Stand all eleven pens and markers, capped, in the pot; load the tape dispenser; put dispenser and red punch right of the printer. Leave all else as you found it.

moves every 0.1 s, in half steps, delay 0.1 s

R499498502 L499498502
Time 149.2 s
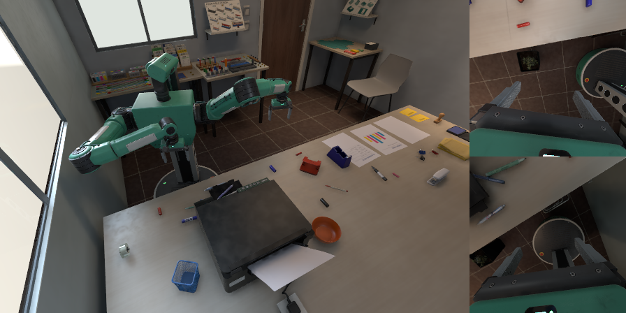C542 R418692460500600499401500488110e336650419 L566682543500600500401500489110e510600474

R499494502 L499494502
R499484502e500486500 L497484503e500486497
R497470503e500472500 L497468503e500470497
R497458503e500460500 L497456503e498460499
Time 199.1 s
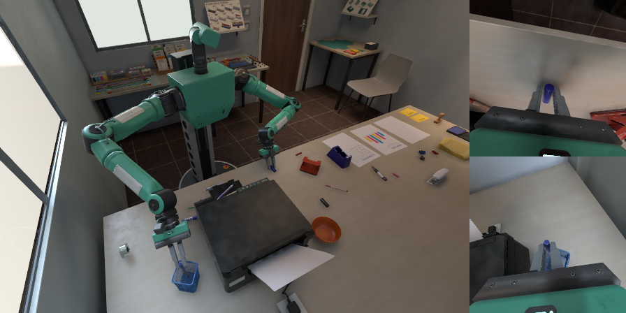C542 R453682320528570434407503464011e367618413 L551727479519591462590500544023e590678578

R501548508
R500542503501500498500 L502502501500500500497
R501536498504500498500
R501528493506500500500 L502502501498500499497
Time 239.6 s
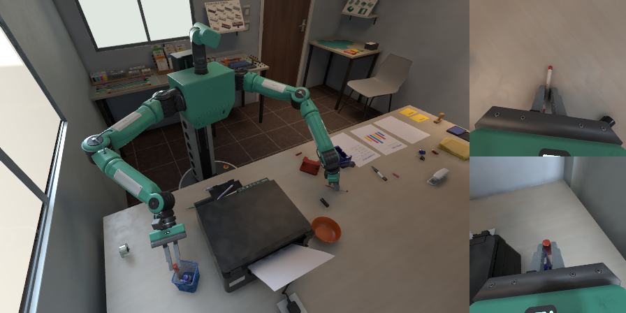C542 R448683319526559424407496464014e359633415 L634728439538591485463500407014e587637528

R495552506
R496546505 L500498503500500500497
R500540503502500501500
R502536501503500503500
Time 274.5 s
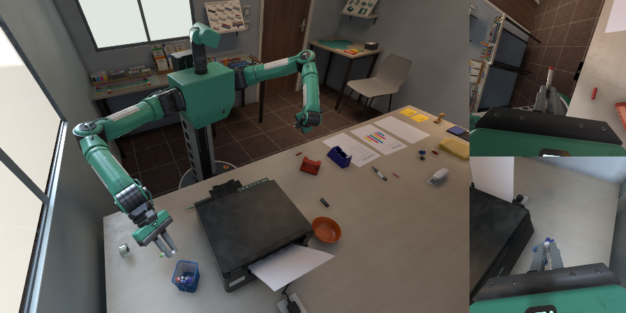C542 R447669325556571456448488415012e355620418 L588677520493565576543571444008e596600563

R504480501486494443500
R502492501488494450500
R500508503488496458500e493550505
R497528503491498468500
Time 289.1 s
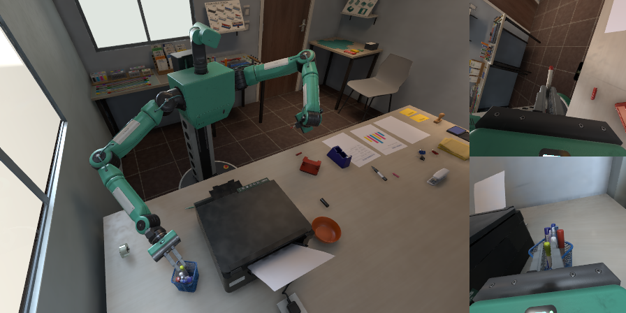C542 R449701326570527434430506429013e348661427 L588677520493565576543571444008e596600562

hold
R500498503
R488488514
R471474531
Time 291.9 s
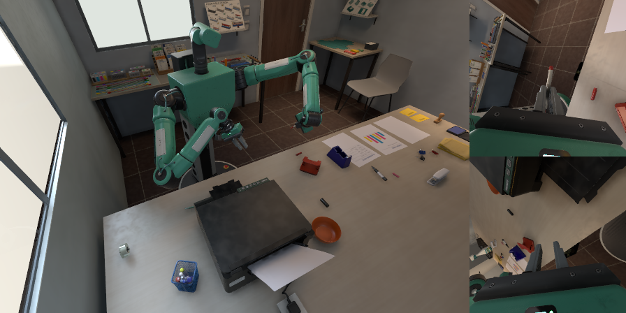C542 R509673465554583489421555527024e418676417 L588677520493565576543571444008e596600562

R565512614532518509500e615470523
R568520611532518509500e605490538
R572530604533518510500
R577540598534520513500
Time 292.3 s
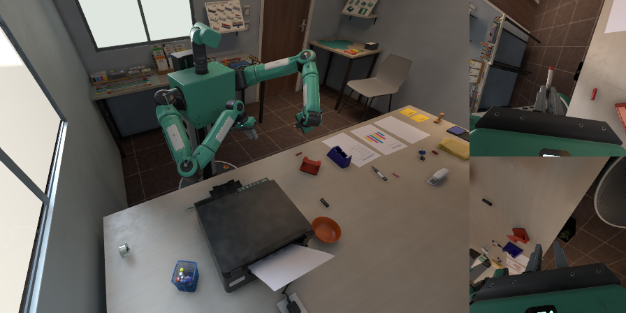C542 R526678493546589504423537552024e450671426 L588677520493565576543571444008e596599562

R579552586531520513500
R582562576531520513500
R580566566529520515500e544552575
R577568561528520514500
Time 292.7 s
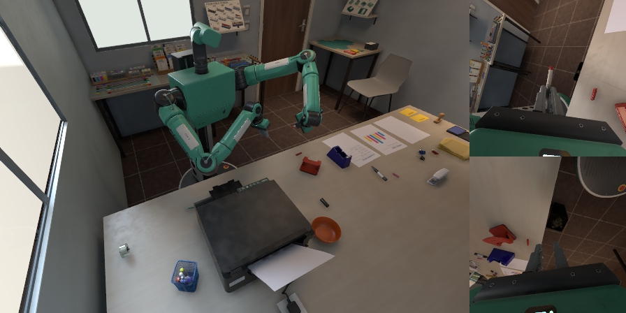C542 R542689509538591517429517568024e461677438 L588677520493565576543571444008e596599562

R565558551522518511500
R548542533518512507500
R525522517510508503500
R507510504
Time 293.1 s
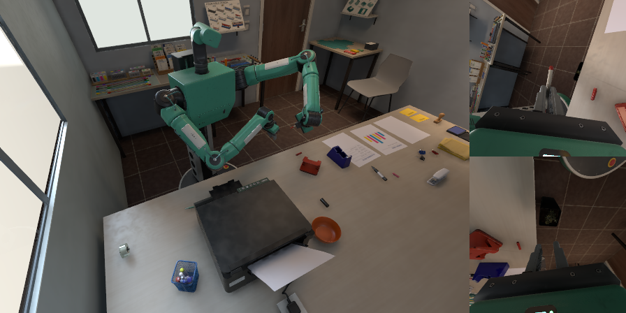C542 R555700519532591526436501577024e469685452 L588677520493565576543571444008e596599562

hold
R498498499
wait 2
R498498499
R497498495
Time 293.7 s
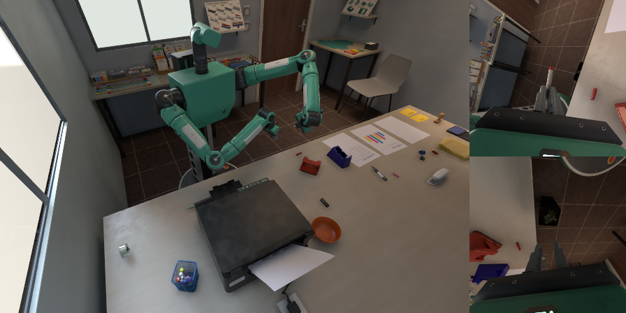C542 R556701519532591526437500577024e469685453 L588677520493565576543571444008e596599562

hold
hold
hold
B501503498
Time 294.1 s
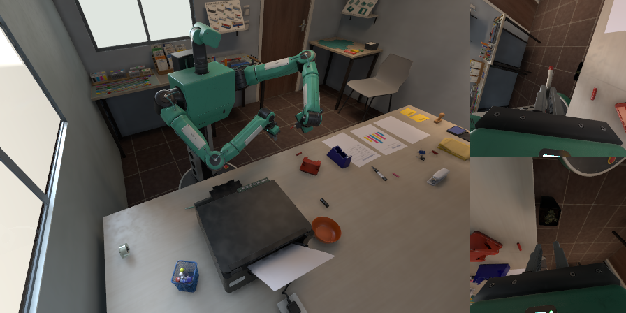C542 R555701519532591526437500577024e469685453 L588677520493565576543571444008e596599562

B505513492
B510527483
R504502501 B515539476
B519548471
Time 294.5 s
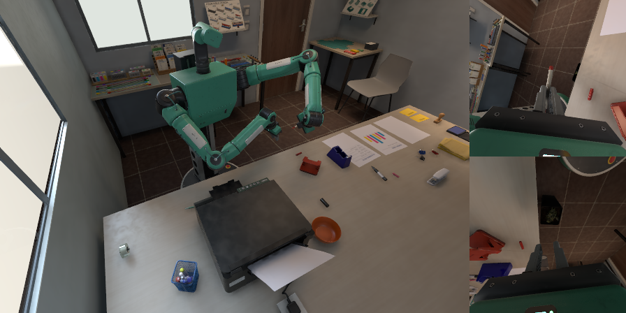C542 R559701517533591526439500579024e472685454 L592676518495565576542570443008e602600560

B521552468
B522553466
B521550468
B517544472
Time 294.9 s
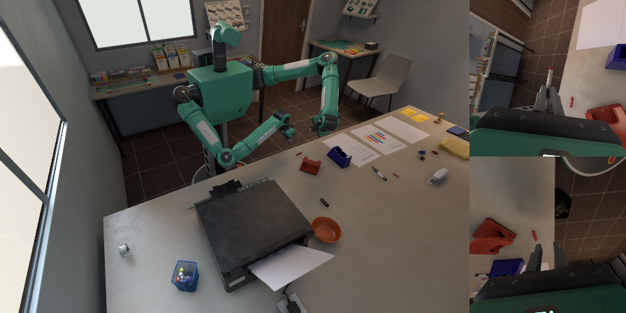C542 R580701513535591522447500585024e485685458 L612677510502565576536571439008e624600551

B513534479
B508521487
hold
hold
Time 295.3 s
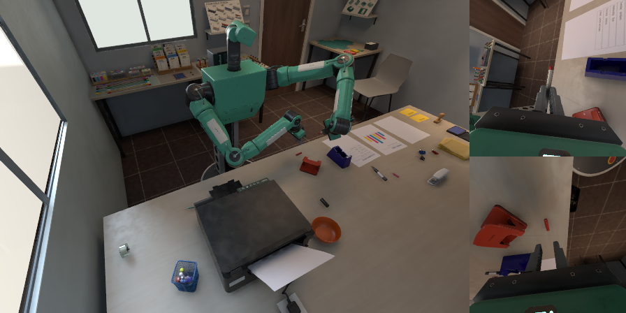C542 R593701508536591520452500588024e494685459 L625677503507565576531571437008e639599543

hold
hold
hold
hold
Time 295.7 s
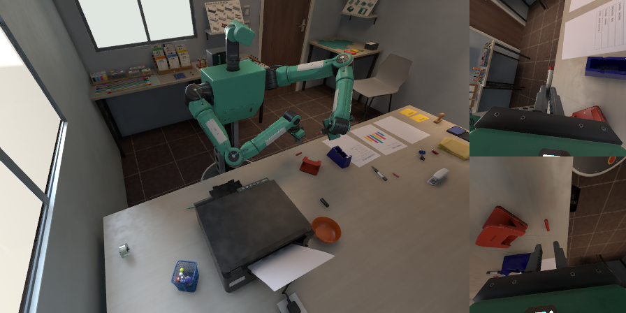C542 R591701508537591520453500588024e494685459 L624676503508565576532571437008e639599543

hold
hold
hold
hold
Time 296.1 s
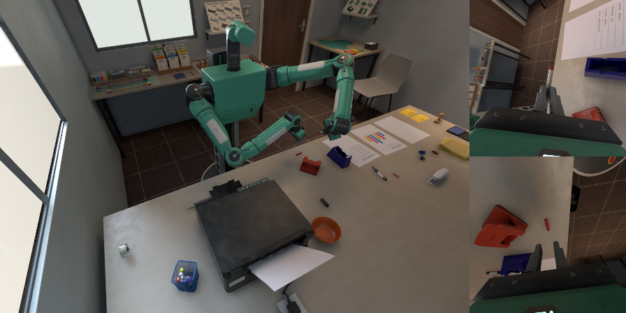C542 R592701508537591520452500588024e495685459 L624677503507565576531571437008e640599543

R499528502
R499556502
R499562502
R499554502501500498500
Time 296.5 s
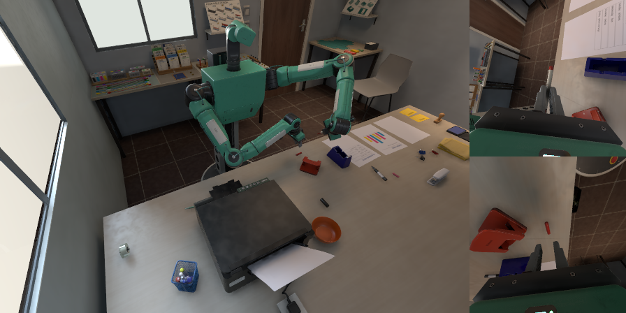C542 R592707508536591520452500588024e493688460 L624677503507565576531571437008e640599543

R497532500
R497512500
hold
hold
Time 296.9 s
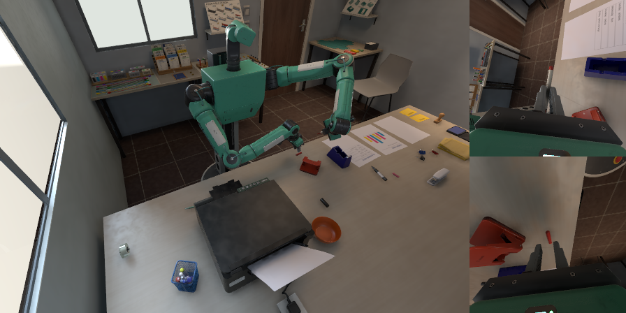C542 R592715508537591520452500588024e490691461 L624677503507565576531571437008e640599543

hold
hold
hold
R497496503
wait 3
R505520507
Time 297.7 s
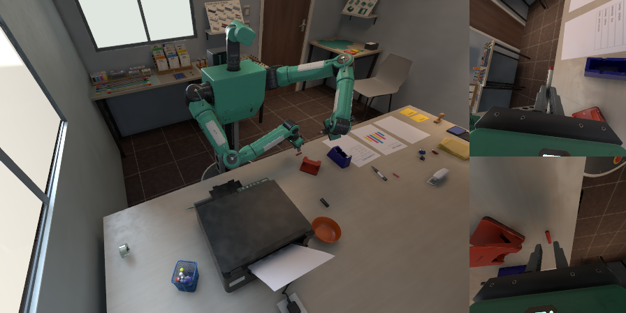C542 R592715508537591520452500588024e490691461 L624677503507565576531571437008e640599543

R512542510
R512546510
R511538509e501518520
R509530508
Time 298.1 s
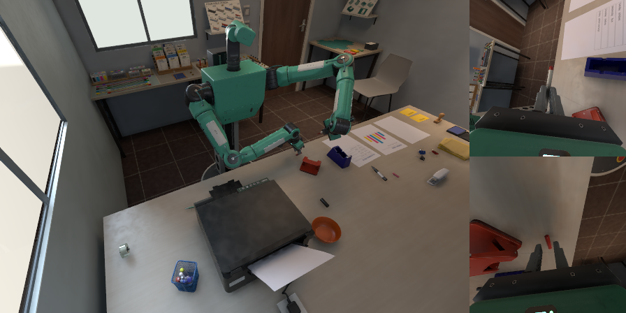C542 R595723510537591520452500588024e491693464 L624677503507565576531571437008e640599543

R508522507
R502512504
hold
hold
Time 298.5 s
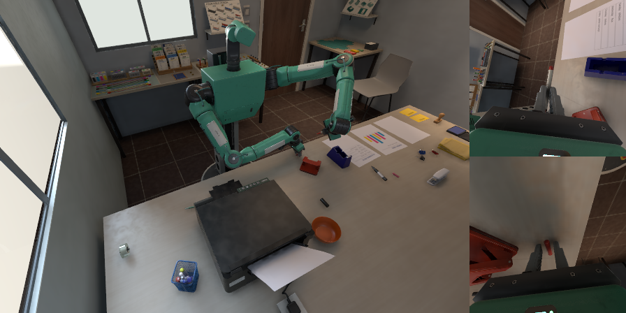C542 R596727511537591520452500588024e491695466 L624677503507565576531571437008e640599543

R499504502500500500476
hold
R498504506
hold
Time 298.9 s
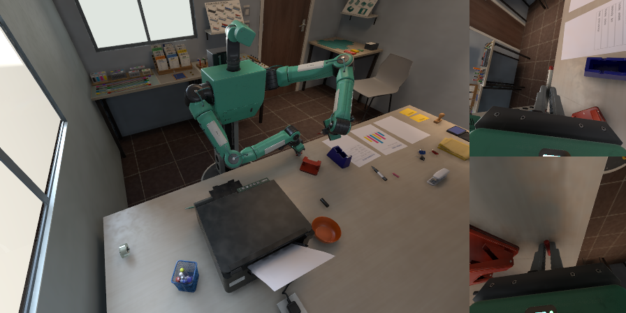C542 R597727510537591520452501588010e491695466 L624677503507565576531571437008e640600543

hold
hold
R498478506 L475486483
R495448503 L449474464
R486424488495500496500 L427464447
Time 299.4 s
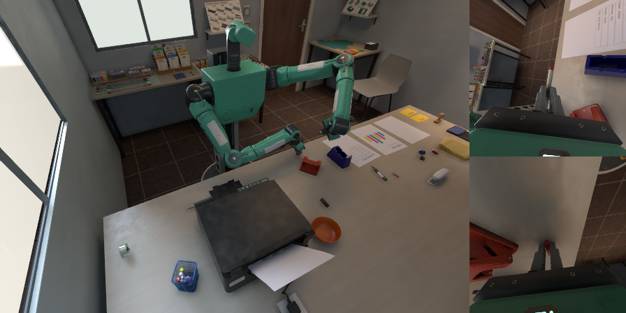C542 R597724511537591520452500588010e492694466 L621675500507565576531571437008e639599541

R475416473488500492500 L410458436e452478430
R460416452478500486500 L404456431e443478425
R444422433470500482500 L404456433500498500500e444486428
R436426427467500480500e442472439 L415464442e447492436
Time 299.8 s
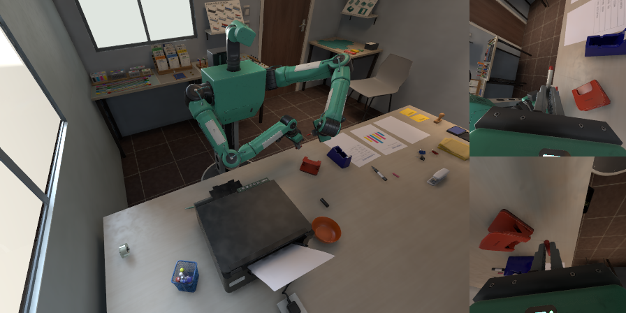C542 R590706503545589509453515587010e490688458 L602666486508565576531571437008e629595527

R436426427467500480500 L426474452e450494444
R436426427466500481500 L438486465
R438424425465502483500 L450494475
R438424425465502483500 L469498487
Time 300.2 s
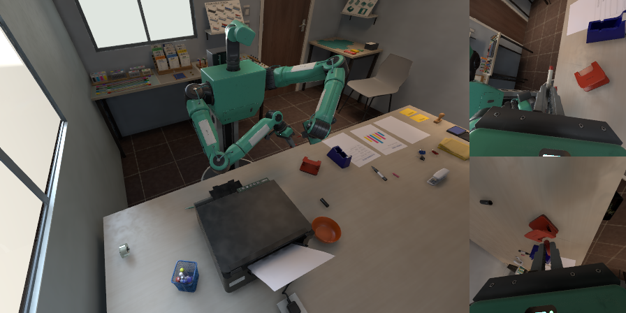C542 R576690486558580487458544579010e476680444 L587662476507564576532571437008e619593515

R436424427465502483500
R435424425463504484500 L497498503
R438424428463504484500
R447426436466504484500
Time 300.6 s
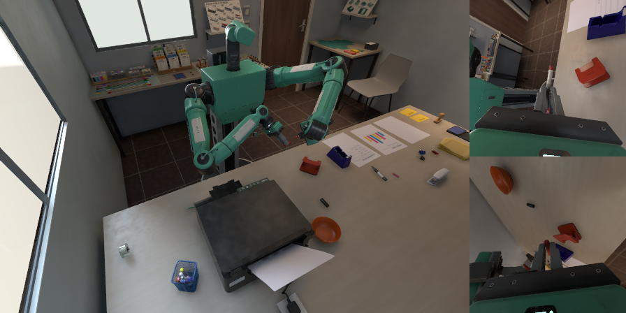C542 R562673469567565465467569565010e461670434 L584662475507564576532571437008e616593513

R462434449469504487500
R498458477480502493500
R528484508491500498500
R528494514
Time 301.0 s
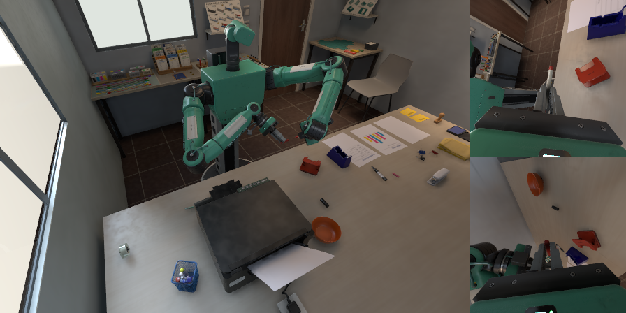C542 R558662461571552453474582551010e452662429 L584661474507564576532571437008e616593513

hold
hold
hold
hold
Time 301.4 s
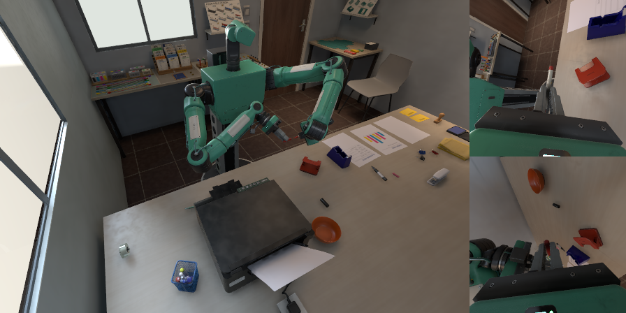C542 R560661462571552453474582551010e456662429 L584662474507564576532571437008e616593513

R500500503
L499498502
hold
hold
hold
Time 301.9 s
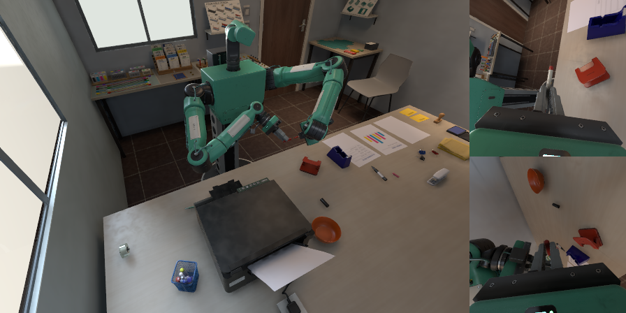C542 R560662462571552453474582551010e456662430 L584661474507564576532571437008e616593513

hold
R500500503
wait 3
R505498504 L493498499
R509498508 L487498497
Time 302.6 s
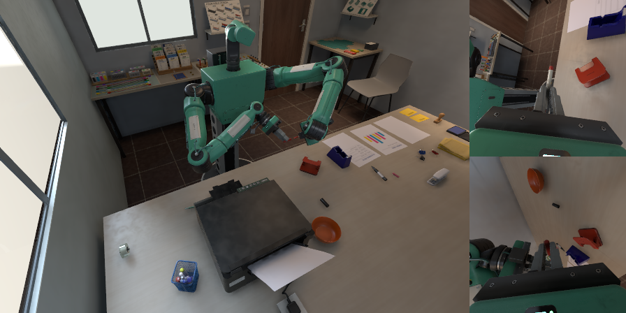C542 R560662462571552453474582551010e456662430 L584661474507564576532571437008e616593513

R512498508 L485498495
R512498508 L485498495
R512498508 L485498495
R511498509 L487498497
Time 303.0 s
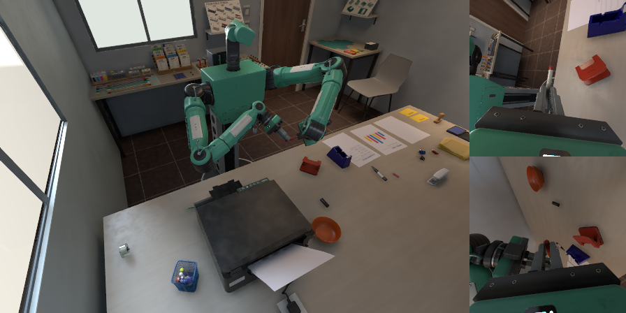C542 R563662463571552453474582551010e459662430 L582661473507564576532571437008e615594511

R511498509 L487498497
R512498508501498498500 L485498495499498502500
R512498508503496497500 L484498494
R513498509501496496500 L481498494497496503500
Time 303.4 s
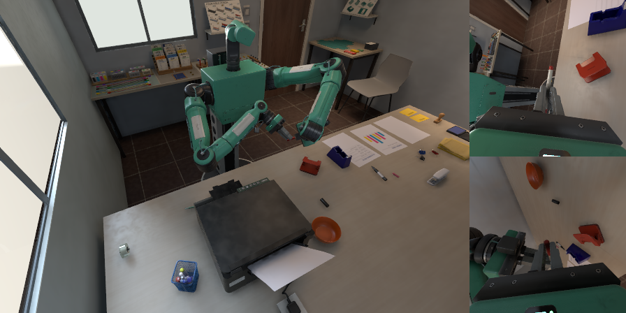C542 R566662465571552453474582551010e462662431 L579661472506565576532571437008e613594510

R511498509
hold
hold
hold
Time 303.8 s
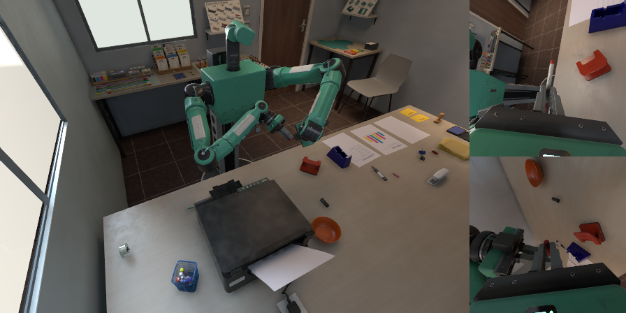C542 R567662465572551454475582551010e463662431 L578661471505565576532571437008e613594509

hold
R509498508503496497500 L490498497499498504500
R513498509503494497500 L485498495498496506500e492502493
R511498509 L487498497
hold
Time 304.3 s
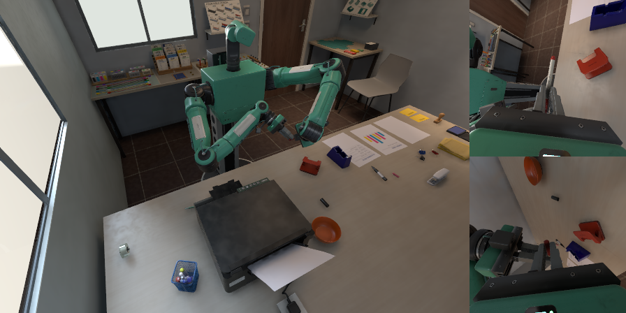C542 R568662466573551455474582551010e463663431 L577661471503566575532571437009e613594509

R505498507
L493498499
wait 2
R500498503499502502500 L497498500500504497500
R496498502497506503500 L500498503502506494500
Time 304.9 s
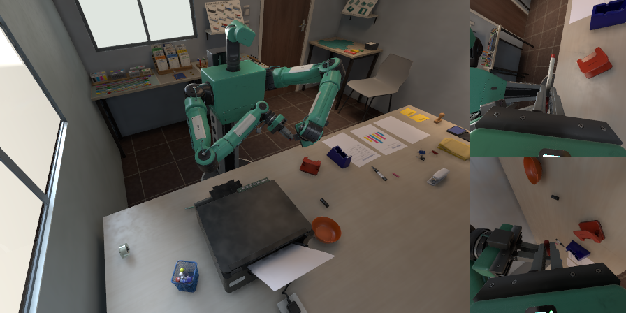C542 R568662466573551455474582551010e464663431 L576661471503566575532571437008e612594509

hold
hold
hold
R499498502
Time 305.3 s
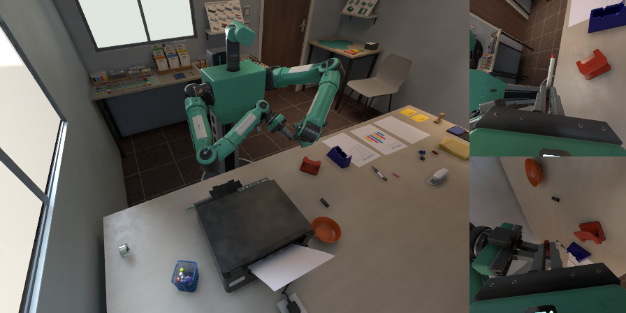C542 R568662466572551453475582551010e465662432 L576661471506565576532571437008e611594508

L499498502501502498518
hold
R499500502
hold
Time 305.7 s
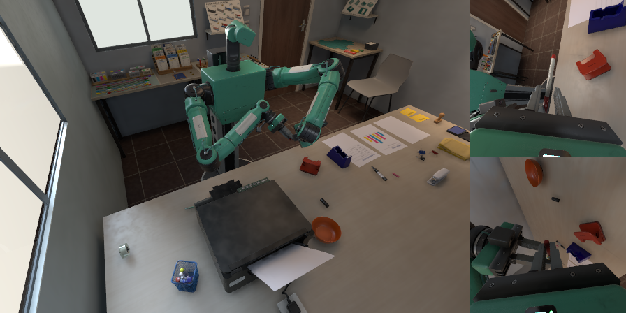C542 R568662466571552453474582551010e465662432 L576661470507564576532571437026e611594508

R494498500 L503496503
R471498488 L525482498e495484503
R444498473504504498500 L553470493498498499500e491462513
R416494454521518491500 L582474491491494492500e508468525
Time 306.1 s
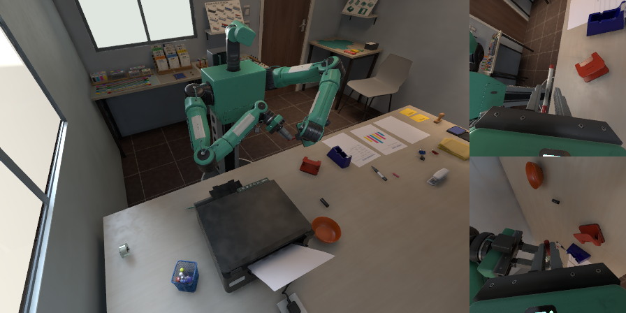C542 R564662464571552453475582552010e462662431 L581659470507564576532571437026e610592508

R398492438538536483500 L604490492482488484500e530484536
R391492430553550475500 L617520496471480475500e543494545
R392492426564560468500 L621546501464472469500e548500549
R391490424566566467500 L619558502461470469500e555514553
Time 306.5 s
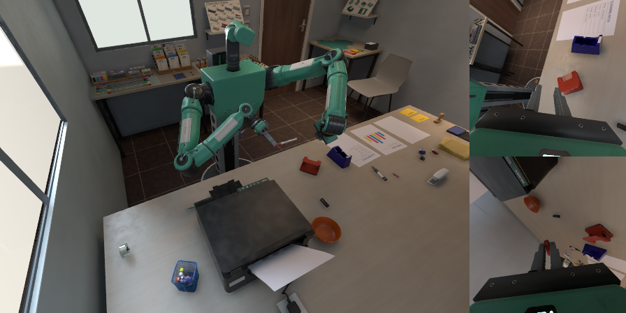C542 R539660448564559451512556582010e434671432 L607662468509577563553550432026e619586520

R389488423566570467500 L619558500458470469500e568534559
R389488423563572467500e420534534 L616558500458468472500e574556567
R389490423558574466500e427530535 L616560500457466476500e576572571
R391490424556576466500e415498525 L618558498457464479500e569578573
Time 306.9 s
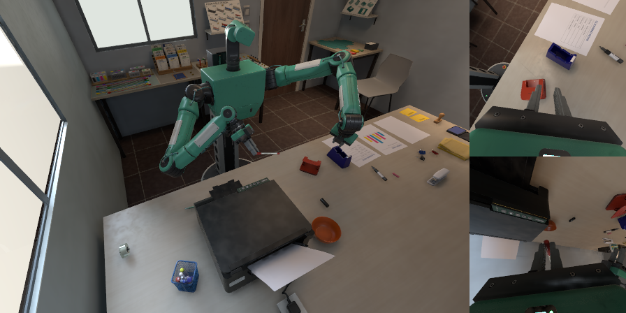C542 R518658432555567450559511580010e420677437 L631674468513589543575520437026e631593531

R392490423554578465500e417484523 L618556498456462481500e555568568
R395492417551582465500e422482523 L618556498456462483500e546566566
R402500408548584465500e436482522 L615554499456462486500
R414506397546586465500e462496517 L618556498455460491500
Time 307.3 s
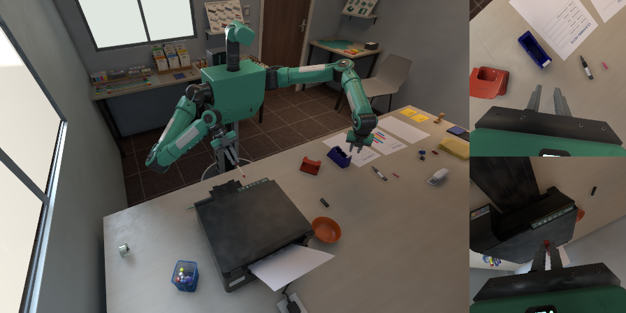C542 R495657414543574449590467528010e401675443 L657687468517597517591491460026e644608547

R425512393543584466500 L618554498454460495500
R432516389540584466500e493496502 L616554497454460498500
R436516387534586466500e500490494 L616552497455460501500
R435518386530588468500 L616550497454462505500
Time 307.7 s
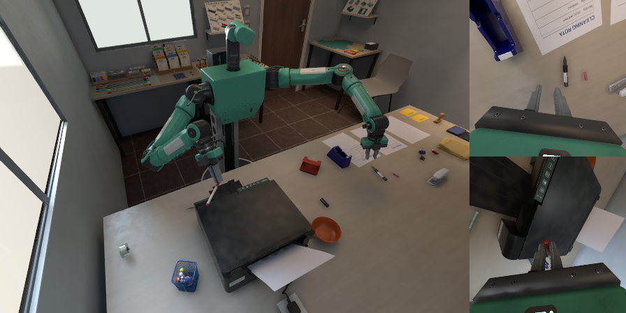C542 R478660390531581450572446457010e395674445 L684700467519598490598480496026e649618559

R439520387529588467500 L615550496454462508500
R439518387526590467500e527486478 L613548497455462509500
R438518386523592470500e531478474 L608546498457466510500
R435516386520592470500 L586536498464472508500
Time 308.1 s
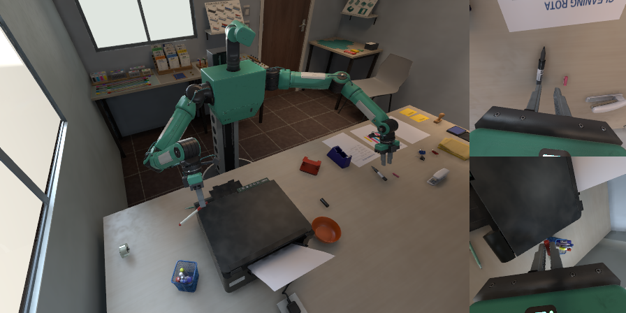C542 R465664364518586451512449415010e399673442 L710711467520591464595490529026e650630562

R439518387516592469500 L561526497474478506500
R441520388512592471500 L531512498485488503500
R444518396511586475500 L508502499
R454512418509570481500
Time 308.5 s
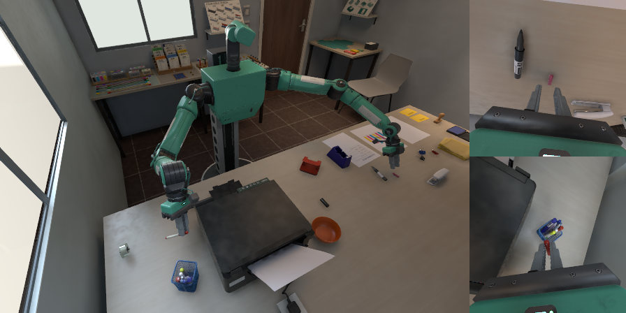C542 R451669339505589454443465426010e410669436 L722716467522585453590500543026e649640560

R469508441505552485500 L496496499
R485504469501528493500
R496500489500510497500
hold
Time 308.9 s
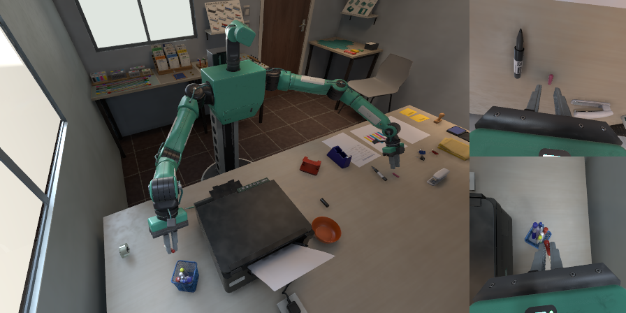C542 R445670328499590457419474447010e419663431 L721716467523585452590500543026e649640560

hold
hold
hold
hold
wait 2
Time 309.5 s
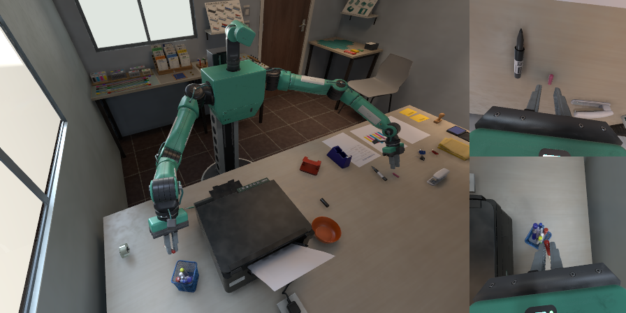C542 R445670328499590457419474448010e420662431 L721716467523585452591500543026e649640559

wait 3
R504494498492498488508 L507518495
R511488496484498476500 L513538490
R515484492477498462500 L513540488
R519480490472496452500 L510532488
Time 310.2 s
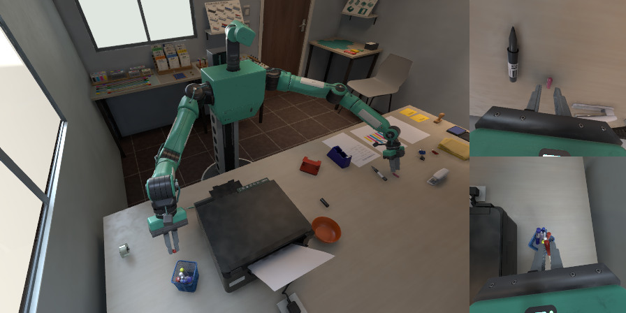C542 R447669327511586450417481448011e418665432 L724722465522585452591500542026e648644555

R518476492468494448500 L508524488
R518478492467496450500 L503518490498498499497
R515496495470496455500e510566535 L498510496
R514518499475496465500 L499502502500500500497
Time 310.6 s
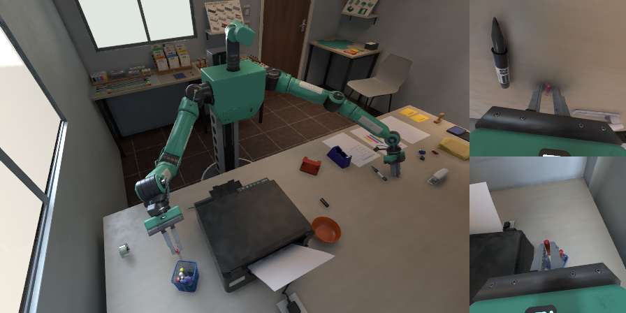C542 R452665325542562433415501447011e414677439 L725727462523585452590500543023e643652544

R509546502483498480500
R502564504492500493500 L499502502501500498497
R500566506496502499500
R503562508 L500502503500500500497
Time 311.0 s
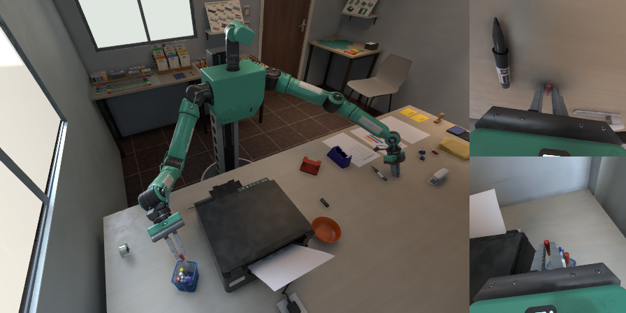C542 R453676325550548428416506446011e416690446 L725727462522585452591500542018e642652543

R502558510
R501554508 L500502503498498499497
R502550507
R502546504503500500500 L500502503501500498497
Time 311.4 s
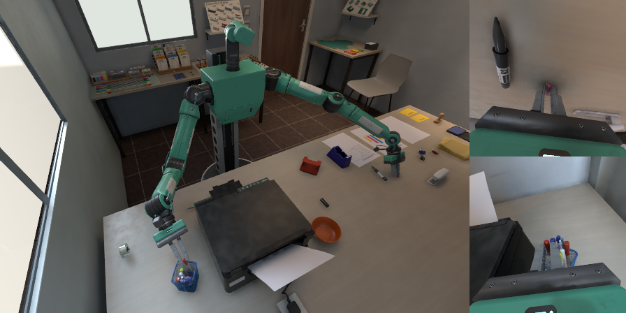C542 R453689327550548428416506446011e416696452 L725727462522585452590501543013e642653542

R503540500
R503534497504500501500
R508526497507500501500 L497502503
R512516495508500499500
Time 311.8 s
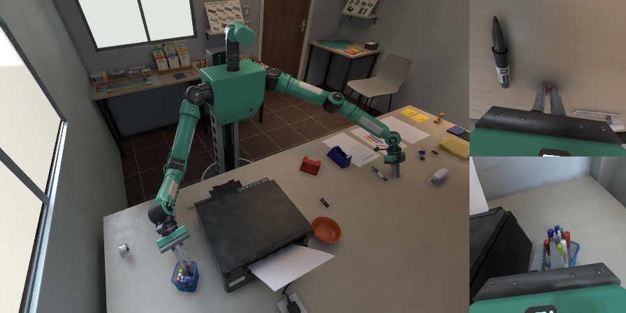C542 R454698326550550429416507446011e417698453 L725727462522585452591500543011e642653542

R508508497
hold
hold
R500502503501498498511 L497472503500500500494
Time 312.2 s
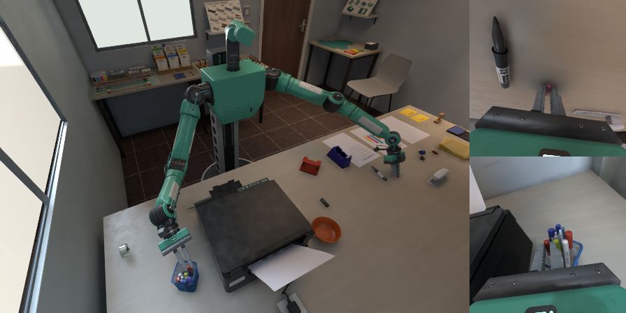C542 R455699325550551430416509446011e418697452 L725727462522585452590500543011e642652542

R498500506 L492442503500502500494
R486478519500500500500 L461426506504510501494
R471456536 L421432509509520505500
R466444555501498508500 L389452510512530508500
